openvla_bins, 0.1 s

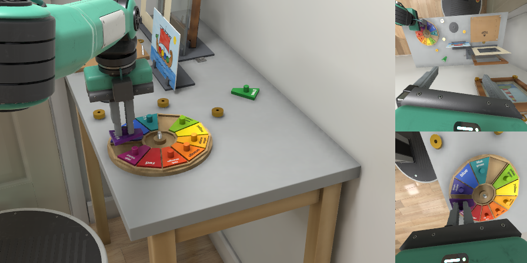R -134 -8 995, 2 84 54, 95 -18 24, 11. L -56 -573 1036, 2 84 54, -13 -53 84, 110. Camera 1383, -2 -84 -54

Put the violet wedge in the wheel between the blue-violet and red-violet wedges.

127 134 133 128 128 128 0 128 128 128 128 128 128 255
